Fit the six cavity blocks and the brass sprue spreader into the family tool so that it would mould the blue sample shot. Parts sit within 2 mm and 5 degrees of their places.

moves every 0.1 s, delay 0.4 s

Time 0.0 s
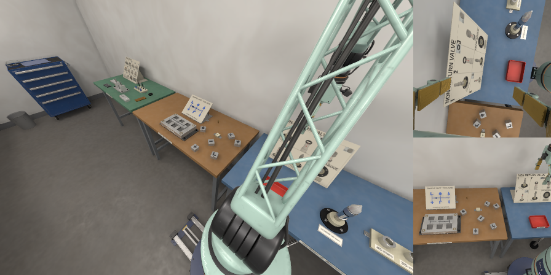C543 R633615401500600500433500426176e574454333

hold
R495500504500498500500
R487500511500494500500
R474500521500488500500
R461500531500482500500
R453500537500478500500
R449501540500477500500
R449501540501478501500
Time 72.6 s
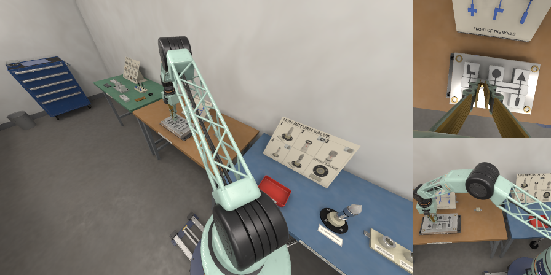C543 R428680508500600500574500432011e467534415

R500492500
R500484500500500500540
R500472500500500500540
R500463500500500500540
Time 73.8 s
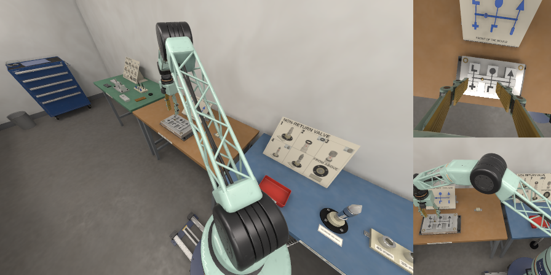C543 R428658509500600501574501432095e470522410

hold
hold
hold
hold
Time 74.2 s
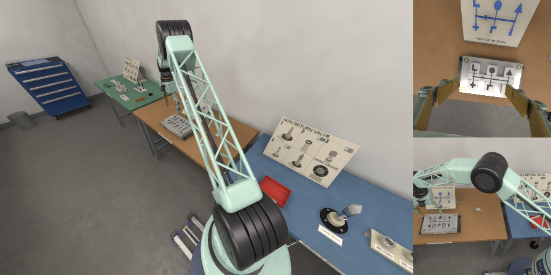C543 R428655508500600500574500432140e470522409

hold
hold
hold
hold
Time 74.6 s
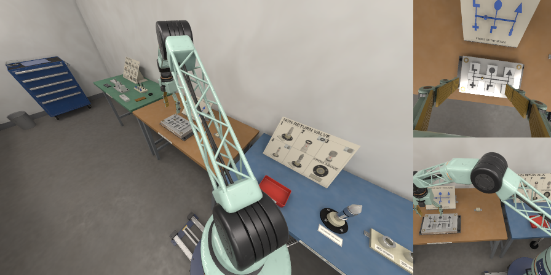C543 R428655509500600500574500432140e470522410

hold
hold
hold
hold
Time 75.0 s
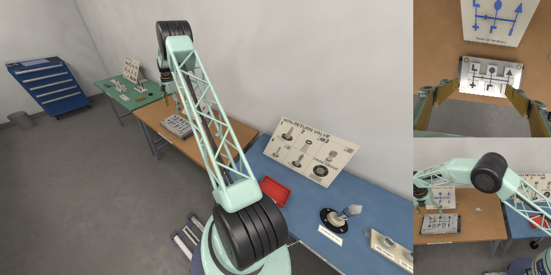C543 R428655509500600500574500432140e470522410

done
